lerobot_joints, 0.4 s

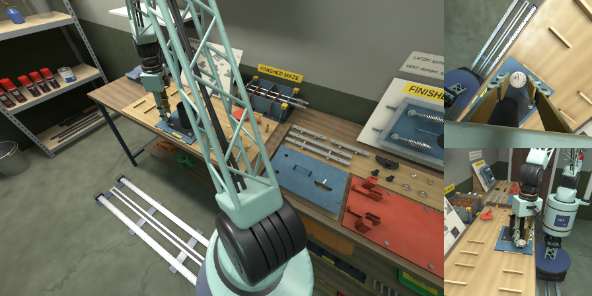R joints 27 39 103 -1 38 -57, 712 -349 71, -1 0 -100, 51 -86 0, 48. Torso joints 105. Base. Camera 24 144 678, 37 -56 -74, -83 -55 0
{"j1.pos": 27.0, "j2.pos": 39.1, "j3.pos": 103.3, "j4.pos": -0.5, "j5.pos": 37.8, "j6.pos": -57.2, "grip.pos": 27, "t1.pos": 105.2, "forward.pos": 0.0, "left.pos": 0.0, "turn_left.pos": 0.0}

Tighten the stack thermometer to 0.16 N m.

{"j1.pos": 27.0, "j2.pos": 39.2, "j3.pos": 103.1, "j4.pos": -0.3, "j5.pos": 38.0, "j6.pos": -18.9, "grip.pos": 25, "t1.pos": 105.2, "forward.pos": -0.1, "left.pos": 0.0, "turn_left.pos": 0.0}
